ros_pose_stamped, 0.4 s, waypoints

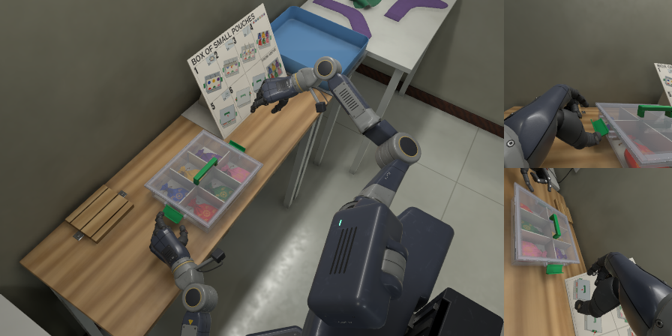R 507 -492 177, 34 -2 -94, 65 73 22, 36, tips 15 12 125, 15 82 126, 6 44 74, -10 40 66, -21 39 60. L 520 -61 81, 54 -69 -48, -79 -22 -58, 36, tips 15 -12 125, 15 -82 125, 6 -43 74, -10 -40 66, -22 -39 59. Base. Camera 99 337 1086, 28 -54 -79, -83 -55 9
right_pose: {position: {x: 0.5072, y: -0.4925, z: 0.1772}, orientation: {x: 0.363, y: 0.915, z: 0.056, w: 0.165}}
right_gripper: {position: 0.0362}
right_thumb: {thumb_x: 0.0146, thumb_y: 0.0117, thumb_z: 0.1247}
right_index: {index_x: 0.0149, index_y: 0.0822, index_z: 0.1256}
right_middle: {middle_x: 0.0057, middle_y: 0.0437, middle_z: 0.0741}
right_ring: {ring_x: -0.0097, ring_y: 0.0404, ring_z: 0.0662}
right_little: {little_x: -0.0213, little_y: 0.0390, little_z: 0.0596}
left_pose: {position: {x: 0.5200, y: -0.0609, z: 0.0807}, orientation: {x: 0.590, y: -0.624, z: 0.510, w: 0.049}}
left_gripper: {position: 0.0358}
left_thumb: {thumb_x: 0.0153, thumb_y: -0.0119, thumb_z: 0.1248}
left_index: {index_x: 0.0148, index_y: -0.0820, index_z: 0.1250}
left_middle: {middle_x: 0.0060, middle_y: -0.0434, middle_z: 0.0741}
left_ring: {ring_x: -0.0099, ring_y: -0.0400, ring_z: 0.0661}
left_little: {little_x: -0.0217, little_y: -0.0391, little_z: 0.0593}
base: {forward: 0.0000, left: 0.0000, turn_left: 0.000}

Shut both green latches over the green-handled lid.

right_pose: {position: {x: 0.5110, y: -0.4743, z: 0.1588}, orientation: {x: 0.451, y: 0.880, z: 0.127, w: 0.082}}
right_gripper: {position: 0.0364}
right_thumb: {thumb_x: 0.0148, thumb_y: 0.0115, thumb_z: 0.1247}
right_index: {index_x: 0.0149, index_y: 0.0824, index_z: 0.1256}
right_middle: {middle_x: 0.0062, middle_y: 0.0437, middle_z: 0.0732}
right_ring: {ring_x: -0.0097, ring_y: 0.0404, ring_z: 0.0654}
right_little: {little_x: -0.0210, little_y: 0.0391, little_z: 0.0591}
left_pose: {position: {x: 0.5192, y: -0.0595, z: 0.0575}, orientation: {x: 0.585, y: -0.624, z: 0.516, w: 0.047}}
left_gripper: {position: 0.0360}
left_thumb: {thumb_x: 0.0153, thumb_y: -0.0118, thumb_z: 0.1248}
left_index: {index_x: 0.0148, index_y: -0.0816, index_z: 0.1259}
left_middle: {middle_x: 0.0065, middle_y: -0.0440, middle_z: 0.0743}
left_ring: {ring_x: -0.0099, ring_y: -0.0400, ring_z: 0.0662}
left_little: {little_x: -0.0215, little_y: -0.0395, little_z: 0.0591}
